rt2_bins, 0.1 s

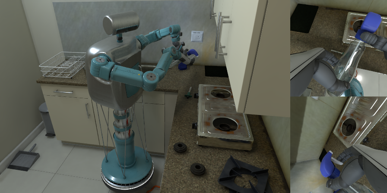R 423 309 1201, 3 100 2, 58 0 -82, 64, tips 15 7 125, 21 86 126, 4 87 125. L 319 324 1148, -7 -69 -72, -47 -61 64, 52, tips 16 -12 125, 20 -79 125, 4 -79 125. Base. Camera 851 -1206 1762, -41 77 -50, 89 45 -4

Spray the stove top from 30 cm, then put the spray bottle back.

0 128 128 128 128 128 128 92 128 130 128 128 126 128 128 126 128 128 128 128 128 128 128 155 128 128 128 128 128 128 128 128 128 128 128 128
